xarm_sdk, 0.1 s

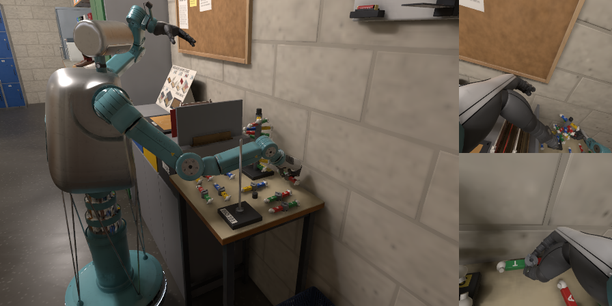R 684 -402 50, 27 42 -87, 84 -55 0, 13, tips 15 26 125, 16 65 126, 6 44 72. L 433 51 548, 31 -78 -55, -92 -39 4, 96, tips 15 12 123, 21 -106 124, 4 -106 125. Base. Camera -58 -1225 595, 45 80 -38, 87 -49 0
right.set_servo_cartesian([684.3, -401.7, 49.8, 179.9, -29.9, 56.9])
right.set_gripper_position(115)
right.move_thumb(15.3, 26.2, 124.6)
right.move_index(15.6, 64.6, 125.8)
right.move_middle(6.1, 43.8, 72.0)
left.set_servo_cartesian([432.7, 51.3, 547.9, 176.3, -56.7, -63.8])
left.set_gripper_position(850)
left.move_thumb(15.2, 11.9, 123.1)
left.move_index(21.2, -105.6, 124.2)
left.move_middle(4.1, -106.2, 125.3)
base.move(0.0, 0.0, 0.0)

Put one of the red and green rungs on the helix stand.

right.set_servo_cartesian([667.3, -402.6, 101.9, 178.4, -30.3, 56.6])
right.set_gripper_position(0)
right.move_thumb(15.5, 36.0, 122.9)
right.move_index(16.4, 55.9, 123.9)
right.move_middle(6.1, 43.8, 69.9)
left.set_servo_cartesian([432.5, 51.4, 548.0, 176.3, -56.7, -63.8])
base.move(-0.2, -0.1, 0.0)
